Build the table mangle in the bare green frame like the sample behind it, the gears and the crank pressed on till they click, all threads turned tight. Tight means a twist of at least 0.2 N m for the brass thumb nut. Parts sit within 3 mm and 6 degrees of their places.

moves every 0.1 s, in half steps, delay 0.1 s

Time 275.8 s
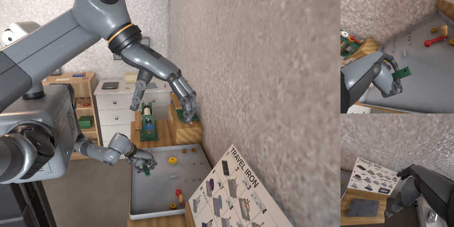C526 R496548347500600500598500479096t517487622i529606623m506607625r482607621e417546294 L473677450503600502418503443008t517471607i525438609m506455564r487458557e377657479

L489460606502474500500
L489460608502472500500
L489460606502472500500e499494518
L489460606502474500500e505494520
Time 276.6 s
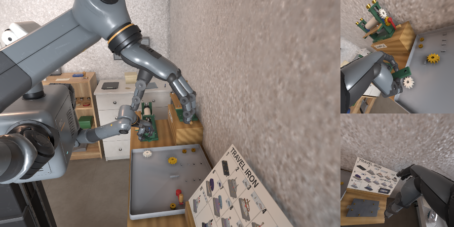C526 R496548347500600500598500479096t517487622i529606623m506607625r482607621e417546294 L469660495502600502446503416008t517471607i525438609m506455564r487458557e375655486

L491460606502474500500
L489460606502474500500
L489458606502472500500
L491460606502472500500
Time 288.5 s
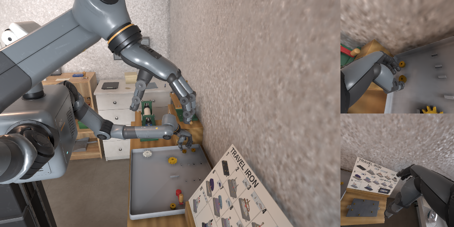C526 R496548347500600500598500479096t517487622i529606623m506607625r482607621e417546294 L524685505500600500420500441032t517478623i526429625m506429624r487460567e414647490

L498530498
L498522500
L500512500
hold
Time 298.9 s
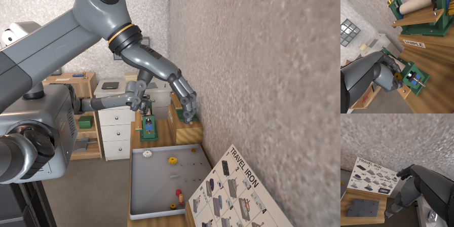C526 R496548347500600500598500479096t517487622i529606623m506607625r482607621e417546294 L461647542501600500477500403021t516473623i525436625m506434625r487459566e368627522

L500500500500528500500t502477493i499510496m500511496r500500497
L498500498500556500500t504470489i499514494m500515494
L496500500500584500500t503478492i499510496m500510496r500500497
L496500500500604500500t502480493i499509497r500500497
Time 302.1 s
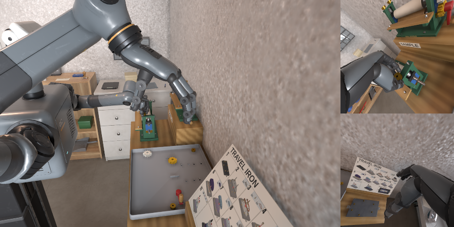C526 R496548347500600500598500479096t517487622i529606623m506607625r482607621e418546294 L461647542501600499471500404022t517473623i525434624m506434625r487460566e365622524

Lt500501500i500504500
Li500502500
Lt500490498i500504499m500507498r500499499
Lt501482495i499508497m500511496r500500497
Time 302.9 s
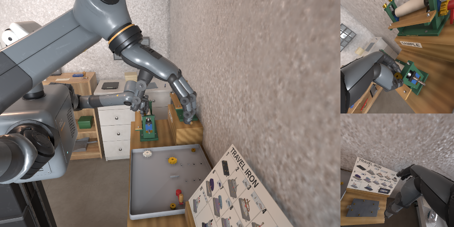C526 R496548347500600500598500479096t517487622i529606623m506607625r482607621e418546294 L461647542500600499464499407017t517470623i525437624m506436624r487460563e364622523

L498500500500610498500t502476491i499512496m500512495r500500497
L498500500500614498500t502474490i499513496m500513495r500500497
L498502500500614498500t502473489i499514495m500514494
L498500502500614500500r500499498
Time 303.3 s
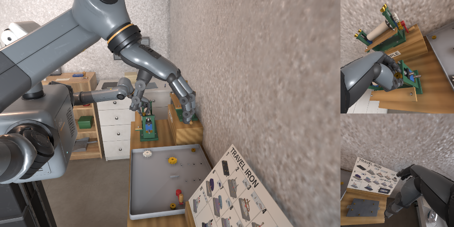C526 R496548347500600500598500479096t517487622i529606623m506607625r482607621e418546294 L461647541499600500409499458016t518469623i525437624m506436624r487460559e351617521

L500500502498614500500
L500500502498616500500
L500500502498616498500t503473489r500499499
L502500502498616500500
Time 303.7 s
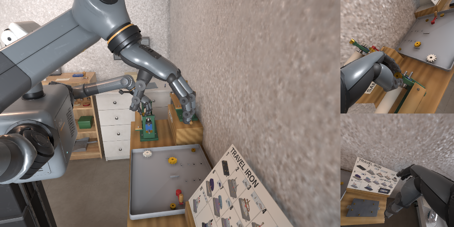C526 R496548347500600500598500479096t517487622i529606623m506607625r482607621e418546294 L460647542499600500409500541016t517469623i525438624m506436624r487459558e357611526

L502500500500604500500t501486496i499507498m500507497
L502500500500586500500t499500500i500501500m500501500r500501501
L502498500500558500500t500501500i500499500m500499500
L500500500500526502500t500501500i500498500m500498500
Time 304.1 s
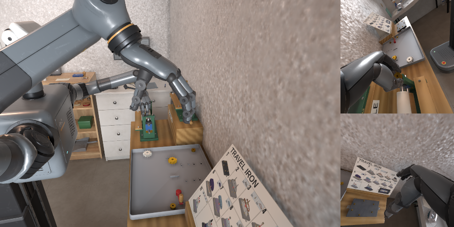C526 R496548347500600500598500479096t517487622i529606623m506607625r482607621e418546294 L460647542501600499461501592017t517470623i525437624m506436624r487458557e374608532

L500500500500492502500t500501500i500498500m500497500
L500500498500460502500t500501500i500497500m500497500
L500500498500430502500t499503499i500496500m500497500
L498500498500404500500
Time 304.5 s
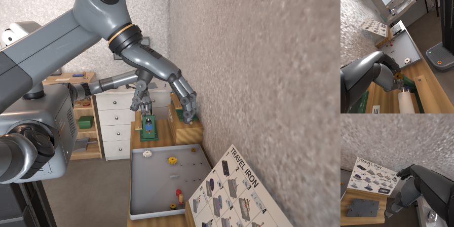C526 R496548347500600500598500479096t517487622i529606623m506607625r482607621e418546294 L461647542500600499460501592023t517473623i525434624m506433624r487459558e374608532

L498500498500390500500t500502499i500499500
L498498498500386500500e415512468
L500498498500386500500t500501501m500499500r500500503
L502500498500388498500i500499500r500501506
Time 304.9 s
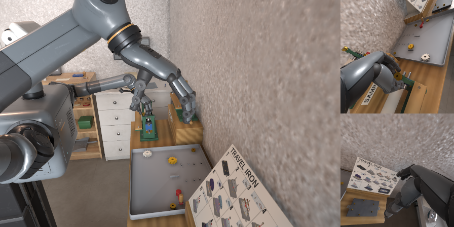C526 R496548347500600500598500479096t517487622i529606623m506607625r482607621e417546294 L460647542499600499407499538027t517475622i525432624m506431624r487459558e356609527

L504500498502390498500e475514481
L504500498502392500500r500500505
L504500500500390500500i500499500r500500503
L502500502500386500500
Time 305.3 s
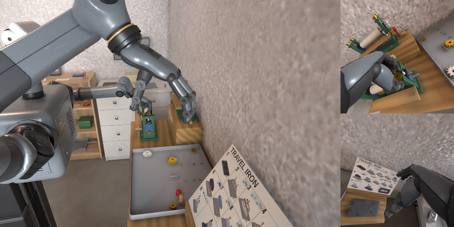C526 R496548347500600500598500479096t517487622i529606623m506607625r482607621e417546294 L461647541500600499409499458029t517476623i526431624m506431624r487460564e350612523

L502500502502392500500t500496500i500504500m500504500r500500502
L502500502502410500500t500495500m500505500
L500500502502436502500
L500498500502468502500t500496500i500504500m500505500
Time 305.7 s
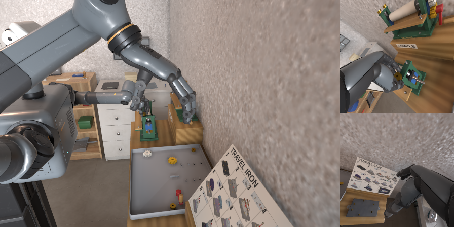C526 R496548347500600500598500479096t517487622i529606623m506607625r482607621e417546294 L461647542501600499463500407024t517473623i525434624m506433624r487460567e362616526

Lt500501500i500504500m500505500
Li500504500m500500499
L498500500t501491498i500503499m500504498r500500499
L498500498500510502500t502479494i499508497m500509496r500500497
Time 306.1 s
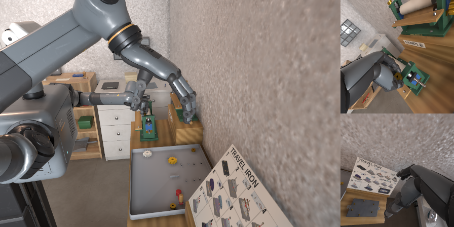C526 R496548347500600500598500479096t517487622i529606623m506607625r482607621e417546294 L461646542501600500477500403021t516473624i525436625m506436625r487460567e366617526

L498502498500536502500t503473491i499512496m500513495
L498502500498564500500t502479493i499510496m500510496r500500497
L498500500498590500500t502479493i499511497m500511496r500500497
L498502500500606500500t503477491i499512496m500512495r500500497e431480481
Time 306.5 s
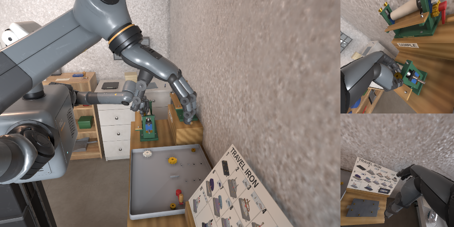C526 R496548347500600500598500479096t517487622i529606623m506607625r482607621e418546294 L461647541500600499453499412016t517469623i525437624m506437624r487460564e359616525

L498502500500612498500t503474489i499514495m500513494r500500497
L498500500500610498500t503472489m500514494r500500497
L500500500500608498500t502473489i499515495
L500502502500610500500r500499497
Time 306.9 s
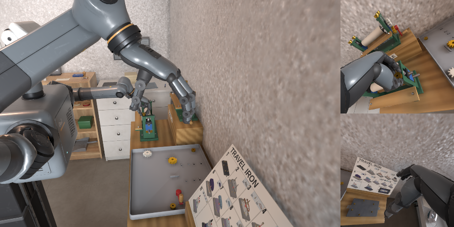C526 R496548347500600500598500479096t517487622i529606623m506607625r482607621e418546294 L461647542500600500404499472016t517469623i525437624m506437624r487460560e349610523

L500500502498612500500e551490526
L500500502498614500500
L502502500500616500500r500499499
L502500500500612500500t501480493i499510497m500510496
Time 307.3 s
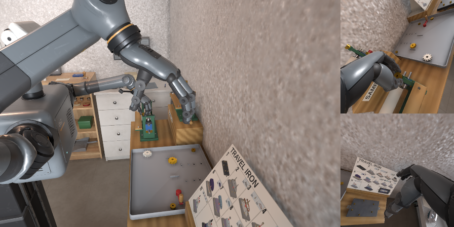C526 R496548347500600500598500479096t517487622i529606623m506607625r482607621e418546294 L460647542500600500414500552016t517469623i525437624m506437624r487459557e358607528

L500500500500594502500t500494498i500503499m500503499
L502500500500570502500t500501500i500499500m500499500r500501501
L500500500500538502500t500501500i500498500m500498500
L500500500500508502500t500501500i500498500m500497500
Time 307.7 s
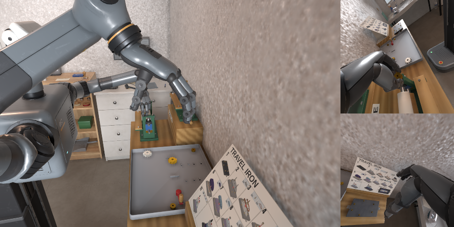C526 R496548347500600500598500479096t517487622i529606623m506607625r482607621e418546294 L461647542501600499467501594018t518471623i525436624m506437624r487458557e375606533

L498500498500472502500t500501500i500498500m500497500
L498500498500442500500t500504500i500495500m500495500r500500502
L498500498500414500500t499504500r500501505
L498500498500396502500i500497500r500501506
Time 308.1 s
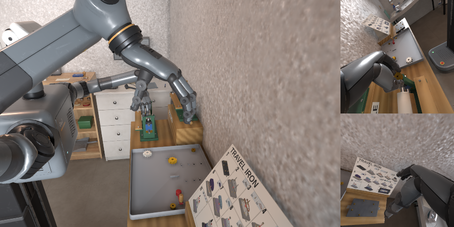C526 R496548347500600500598500479096t517487622i529606623m506607625r482607621e418546294 L461647542500600499452501588024t517474623i525433624m506433624r487459558e371606532

L500498500500388500500t500501500r500500506
L500498500502390500500
L502500498500394500500
L502500498500394498500r500500501e463520476
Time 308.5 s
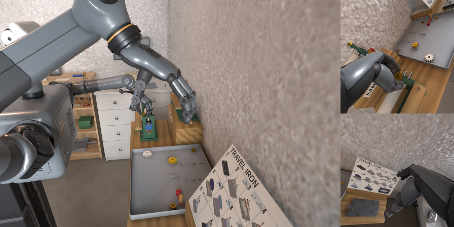C526 R496548347500600500598500479096t517487622i529606623m506607625r482607621e418546294 L460647542499600500404499527030t517477623i526430624m506431624r487460565e353605527

L502500498502394498500r500500501e489554475
L502500500502392500500
L504500500500388500500
L504500500500386500500
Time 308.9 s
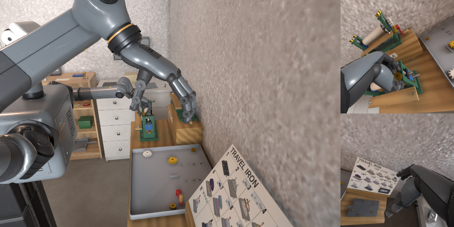C526 R496548347500600500598500479096t517487622i529606623m506607625r482607621e418546294 L461647542500600499413499451030t517477623i526430624m506431624r487460566e350612523

L504498502502398500500t500496500i500504500m500504500
L502498502504418500500
L500500502502450502500t500496500i500504500m500504500
L500500500500480502500t500496500i500504500m500504500
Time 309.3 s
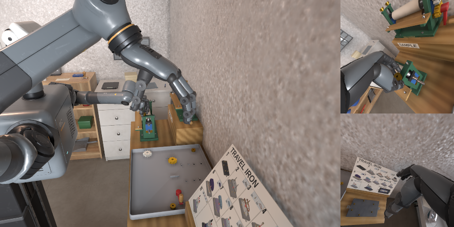C526 R496548347500600500598500479096t517487622i529606623m506607625r482607621e418546294 L461647542501600500468500405025t517474623i525433625m506433624r487460566e363616526

Li500504500m500504500
Lt500502500i500505500m500499500
Lt500493498i500503499m500503499
L498500500500520502500t502481494i499508497m500508496r500500497
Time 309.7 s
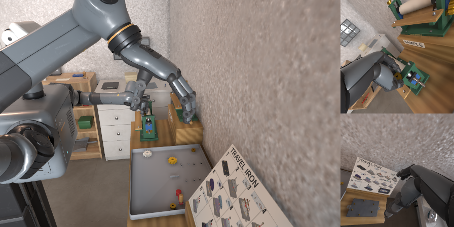C526 R496548347500600500598500479096t517487622i529606623m506607625r482607621e418546294 L461647542501600500476500403021t517473624i525436625m506435625r487460566e366617527

L498500500500546502500t503472490i499512495m500513495
L496500500500576500500t502478493i499510497m500510496r500500497e435480487
L496500500500600498500t502477492i499511497m500510496r500500497
L496500500500610498500t502475490i499512496m500512495r500500497
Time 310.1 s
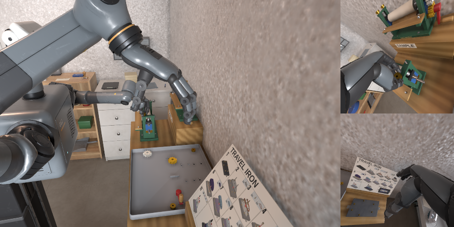C526 R496549347500600500598500479096t517487622i529606623m506607625r482607621e417546294 L461647541499600499447499415016t517469623i525437624m506437624r487460564e358614525

L498500502500610500500t502473489i499514495m500513494r500500497
L500500502500608500500r500500497
L500500502500606500500t502474490
L500500502498606498500r500499497
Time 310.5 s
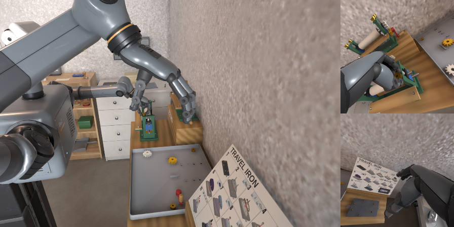C526 R496548347500600500598500479096t517487622i529606623m506607625r482607621e417546294 L461647541499600500402499480016t518469623i525437624m506437624r487459560e349609524

L500500502498610500500
L500500502498614500500
L502500502498616500500r500499499
L502500500500606500500t501485495i499508497m500507497
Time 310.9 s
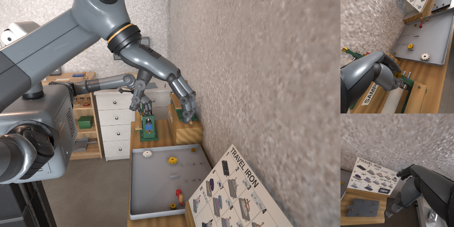C526 R496548347500600500598500479096t517487622i529606623m506607625r482607621e417546294 L460647542500600500418500557016t518469623i525437624m506437624r487459557e359605529

L502498500500588500500t500499500i500501500m500501500r500500501
L502498500498562500500t500501500i500499500m500499500r500501501
L500498500500530502500t499501500i500498500m500498500
L500500498500496502500t499501500i500498500m500497500
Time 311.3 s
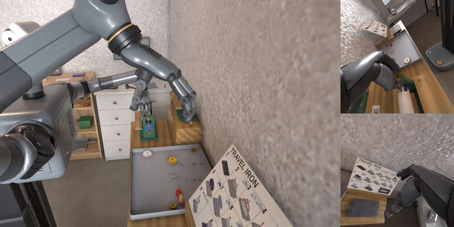C526 R496548347500600500598500479096t517487622i529606623m506607625r482607621e417546294 L461647542501600499469501595019t518471623i525436625m506436624r487458558e375605533

L500500498500464500500t500502500i500498500m500497500
L498500498500434500500t500503499i500496500m500497500
L498500498500406502500i500497500
L498500498500392500500i500499500
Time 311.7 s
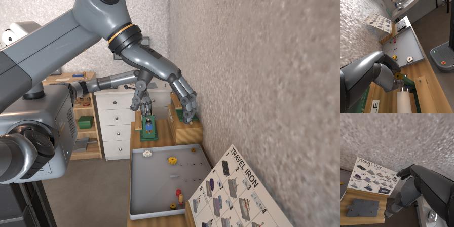C526 R496548347500600500598500479096t517487622i529606623m506607625r482607621e417546294 L461647542500600500448500585025t518474623i525433624m506433624r487459558e370605532

L500498498500390500500t500501500r500500502e413504470
L500498498500392500500t499501501i500499500r500501505
L502500498500396498500i500499500m500499500r500501506
L502500498502398498500m500499501r500500506e471534475
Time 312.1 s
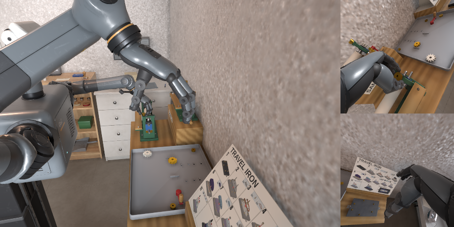C526 R496548347500600500598500479096t517487622i529606623m506607625r482607621e418546294 L460647542499600499402499522028t518475623i525432624m506432624r487459560e352604527

L502500500502396500500r500500504e495552480
L504500500500392500500
L504500500500388500500
L504500500502388500500t500498500i500502500m500503500r500500501
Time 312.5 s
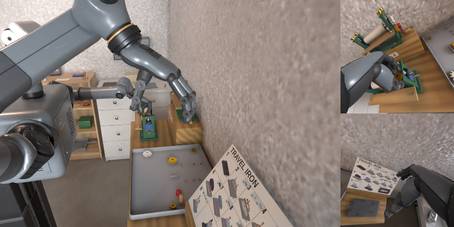C526 R496548347500600500598500479096t517487622i529606623m506607625r482607621e418546294 L461647542499600499415499447029t517476623i526431624m506431625r487460566e350611523

L502500502504402500500t500495500i500504500m500506500
L502498502504424500500i500504500
L500498502502456502500t500496500i500504500m500506500
L498500500500484502500t500501500i500504500m500500499
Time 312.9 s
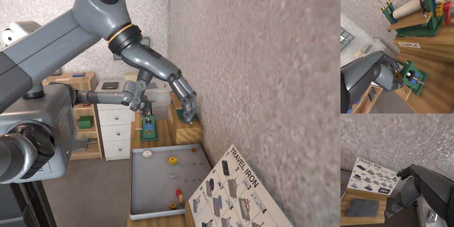C526 R496548347500600500598500479096t517487622i529606623m506607625r482607621e418546294 L461647542501600500469500405022t517472623i525434625m506435625r487460567e363615527

L498500500i500505500
Lt501496499i500501500m500504499
L500500500500502500500t501486497i500506498m500509498r500500498
L498502498500524500500t502479494i499509496m500512496r500500497
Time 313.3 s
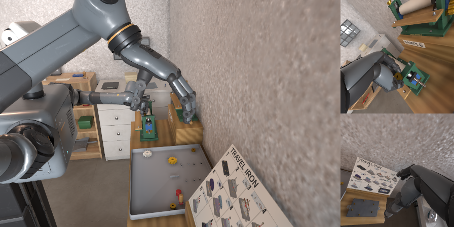C526 R496548347500600500598500479096t517487622i529606623m506607625r482607621e418546294 L461647542501600500476500403021t517473623i525436625m506435624r487460567e365616527

L498502498500552502500t502478493i499510496m500511495
L498502498500582502500t502478492i499510496m500511495r500500497
L498502498498602500500t502476491i499512496m500513494r500500497
L496502500498610498500t502473490i499513496m500514494
